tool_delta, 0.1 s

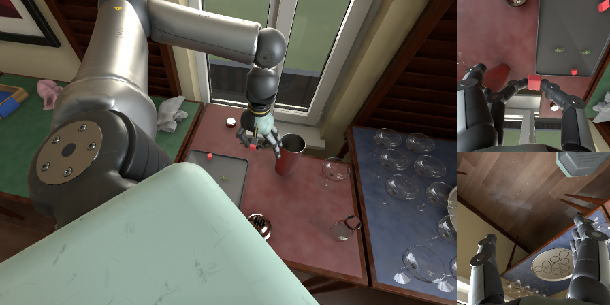R 625 397 -270, 0 100 0, -62 0 79, 126, tips 0 -75 145, 23 74 147, 0 74 147, -23 74 147. L 78 535 430, 0 100 0, -97 0 25, 16, tips 0 18 145, 23 -82 143, 0 -16 146, -23 -83 143. Base. Head 52 53. Camera 1480, 0 80 60, 100 0 0

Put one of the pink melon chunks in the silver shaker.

R500500500500500500500 L473448494500500504486t500494498i500500500m500508498r500501500 B500500500
